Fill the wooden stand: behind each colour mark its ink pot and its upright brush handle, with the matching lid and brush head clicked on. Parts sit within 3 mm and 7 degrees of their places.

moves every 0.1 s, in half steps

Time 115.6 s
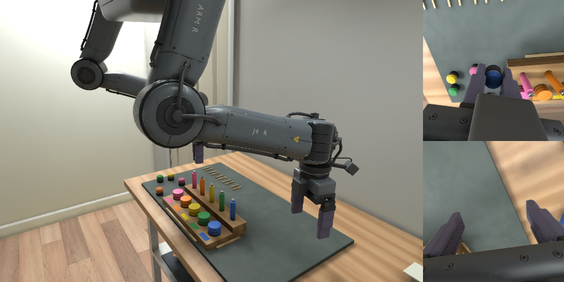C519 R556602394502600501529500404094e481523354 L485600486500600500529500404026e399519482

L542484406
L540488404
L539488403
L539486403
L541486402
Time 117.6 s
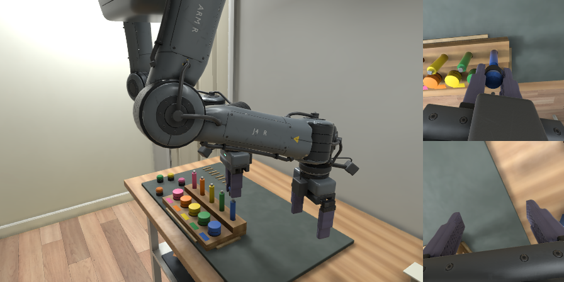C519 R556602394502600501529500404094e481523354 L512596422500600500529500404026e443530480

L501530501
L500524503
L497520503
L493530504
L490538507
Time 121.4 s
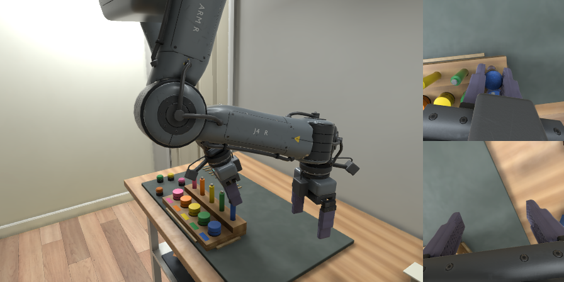C519 R556602394502600501529500404094e481523354 L513602422532594510529500404026e461526496

L499504501501500504514
L500502500
hold
hold
hold
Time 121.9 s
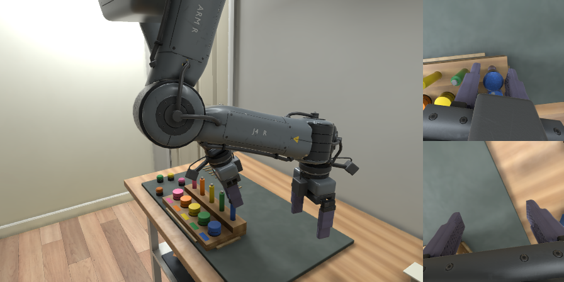C519 R556602394502600501529500404094e481523354 L513602422530595510529501404040e461526495

hold
L500494500
L500468500
L497440503
L489420512501498501500
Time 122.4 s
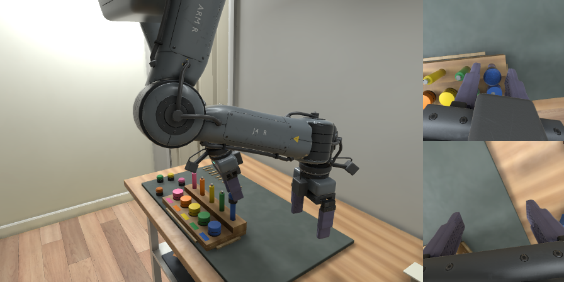C519 R556602394502600501529500404094e481523354 L513595422530595510529501404040e461526498

L477416526500494503500
L456444550497490506500
L437480573495486507500
L429498583494484508500
L429502583494484508500
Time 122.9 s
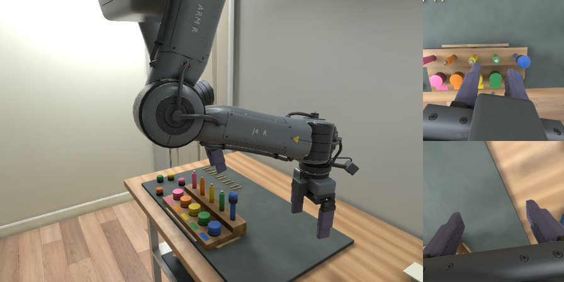C519 R556602394502600501529500404094e481523354 L502583435525596510537500407040e452522515

L428504581497484508500
L428504581497484508500
L428502581494484508500
L429500580494484508500
L437502570495486507500
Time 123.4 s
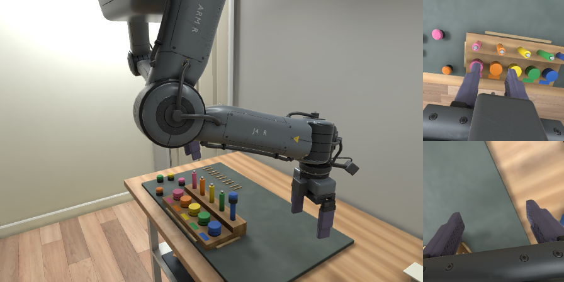C519 R556602394502600501529500404094e481523354 L480583460515599507552499414040e427512531

L449502560497488506500
L453502553497488506500
L456502550497490506500e384460470
L459502547498492504500e394458463
L465500548497492503500e407458457
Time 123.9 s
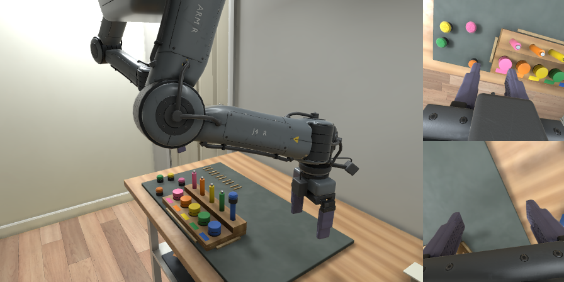C519 R556602394502600501529500404094e481523354 L468583474509599505560499420040e395501526

L461500549497490503500e417456453
L455500557497490506500e434460460
L453502558497490506500e453464475
L447506564498488507500e464462490
L438510569497486508500e474456507
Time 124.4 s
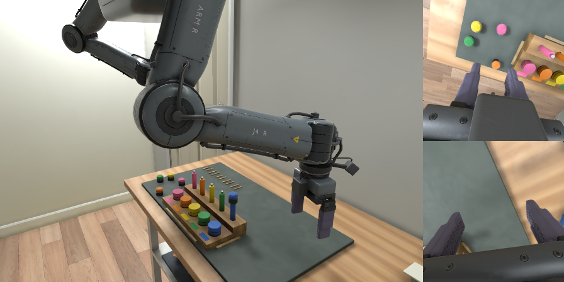C519 R556602394502600501529500404094e481523354 L454584490504600502568499427040e378489518

L446534562495488507500e488468514
L465572542498492504500
L482598519500496503500
L493606507
L498596504500500500500
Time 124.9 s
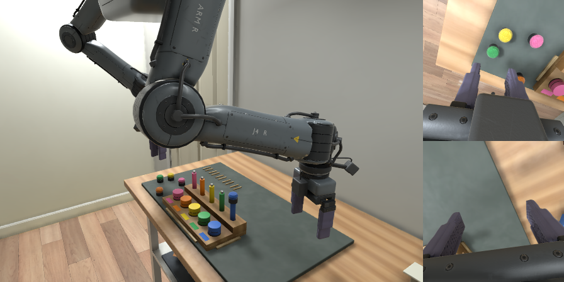C519 R556602394502600501529500404094e481523354 L446604500500600500573500432040e379492516

L499578501
L499550501
L500522500
L500504500
hold
hold
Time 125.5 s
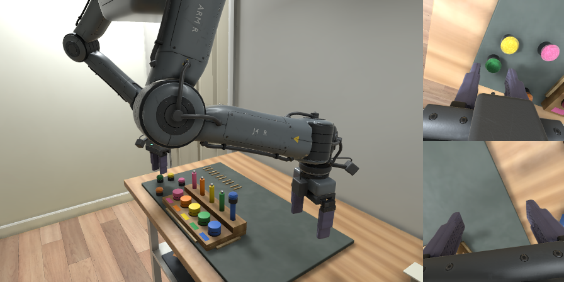C519 R556602394502600501529500404094e481523354 L445616500500600500573500431040e382498512

hold
L500522500
L500546500
L501548499
L499538499
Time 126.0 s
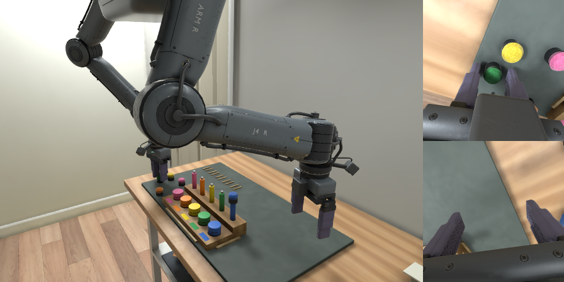C519 R556602394502600501529500404094e481523354 L445624500500600500573500432040e385502510

L499522501
hold
L500500500
L500498500500500500460
hold
hold
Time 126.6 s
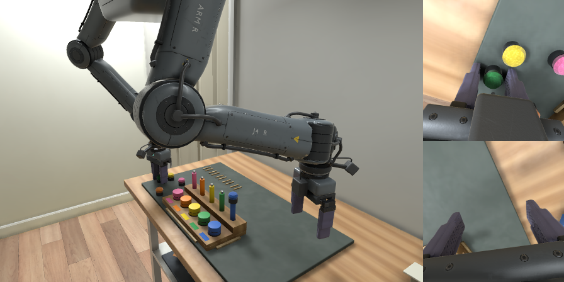C519 R556602394502600501529500404094e481523354 L445626500500600500573500432037e386504509

hold
hold
hold
L500496500
L501472499
L503442494e481470520
